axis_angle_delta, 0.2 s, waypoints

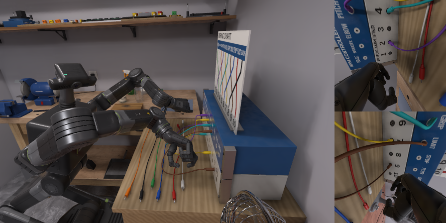R 611 -214 77, 8 -80 -59, 99 14 -5, 13, tips 17 28 107, 17 66 108, 7 44 74, -10 40 66, -22 39 59. L 612 276 77, 8 80 -59, -99 13 4, 12, tips 17 -28 106, 17 -66 108, 7 -44 74, -10 -40 66, -21 -39 60. Base. Camera 612 -694 513, -9 91 -41, 100 8 -4

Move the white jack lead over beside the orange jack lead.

right position: 0.0 0.0 -2.5; rotation: 0.06 -0.47 -0.88 2.8; gripper: 1.2; thumb: 0.1 0.0 0.0; index: 0.0 -0.1 0.0; middle: 0.0 0.0 0.0; ring: 0.0 -0.1 0.0; little: 0.1 0.0 0.0
left position: -0.1 -0.1 -2.5; rotation: -0.06 -0.29 0.96 3.7; gripper: 1.2; thumb: 0.0 0.1 0.0; index: 0.0 0.0 0.0; middle: 0.0 0.0 0.0; ring: 0.0 0.0 0.0; little: 0.0 0.0 0.0
base: 0.0 0.0 0.0
